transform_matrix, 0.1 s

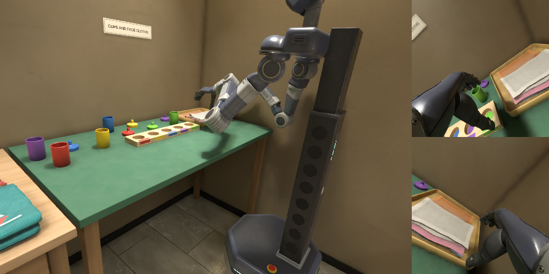R 556 -228 156, 38 3 -92, 92 -1 38, 90, tips 15 -6 125, 21 100 126, 4 99 126, -13 100 122, -28 98 106. L 536 46 161, 38 -3 -92, -92 1 -38, 90, tips 15 6 124, 21 -99 125, 4 -99 125, -13 -99 121, -27 -98 106. Base. Camera -309 1093 417, 58 -74 -33, -77 -63 7
right matrix: -0.003 0.924 0.383 0.556 1.000 -0.009 0.030 -0.228 0.031 0.383 -0.923 0.156; gripper: 0.090; thumb: 0.015 -0.006 0.125; index: 0.021 0.100 0.126; middle: 0.004 0.099 0.126; ring: -0.013 0.100 0.122; little: -0.028 0.098 0.106
left matrix: -0.019 -0.923 0.383 0.536 -0.999 0.006 -0.034 0.046 0.029 -0.384 -0.923 0.161; gripper: 0.090; thumb: 0.015 0.006 0.124; index: 0.021 -0.099 0.125; middle: 0.004 -0.099 0.125; ring: -0.013 -0.099 0.121; little: -0.027 -0.098 0.106
base: 0.000 0.000 0.000

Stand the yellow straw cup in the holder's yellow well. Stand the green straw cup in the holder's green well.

right matrix: -0.001 0.940 0.342 0.555 1.000 -0.007 0.023 -0.223 0.024 0.342 -0.940 0.162; gripper: 0.089; index: 0.021 0.099 0.126; ring: -0.013 0.099 0.121; little: -0.028 0.100 0.105
left matrix: -0.018 -0.940 0.342 0.532 -0.999 0.007 -0.032 0.074 0.028 -0.342 -0.939 0.169; gripper: 0.089; thumb: 0.015 0.005 0.124; index: 0.021 -0.098 0.125; middle: 0.004 -0.100 0.125; ring: -0.013 -0.100 0.121; little: -0.028 -0.099 0.105
